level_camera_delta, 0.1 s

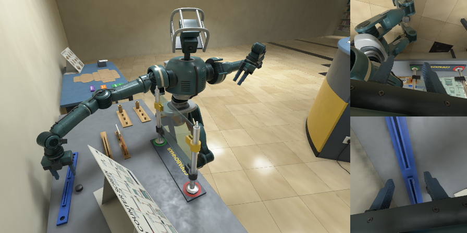R -513 662 563, 0 100 2, 94 0 34, 60. L 384 382 1046, -43 90 -4, 11 1 -99, 56. Base. Camera 721, 0 52 85, 100 0 0

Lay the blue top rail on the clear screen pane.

R500531500500500500500 L500500500 B500500500
